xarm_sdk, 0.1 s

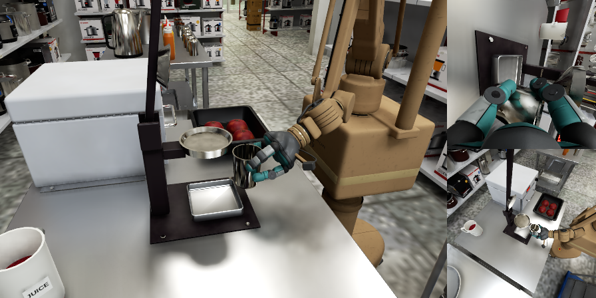R 532 353 110, 87 20 -45, 49 -40 77, 60, tips 0 -21 124, 23 13 123, -64 37 120. Camera 736 969 539, -17 -85 -50, -98 20 0
arm.set_servo_cartesian([531.8, 353.4, 110.5, 120.2, -26.5, 88.5])
arm.set_gripper_position(385)
arm.move_thumb(0.0, -20.9, 123.5)
arm.move_index(22.7, 13.1, 123.4)
arm.move_middle(-64.3, 37.1, 119.8)

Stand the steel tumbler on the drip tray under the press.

arm.set_servo_cartesian([557.3, 357.4, 109.5, 120.2, -26.4, 88.5])
arm.set_gripper_position(291)
arm.move_thumb(0.0, -18.4, 122.5)
arm.move_index(20.7, 11.7, 122.0)
arm.move_middle(-59.5, 33.8, 121.7)
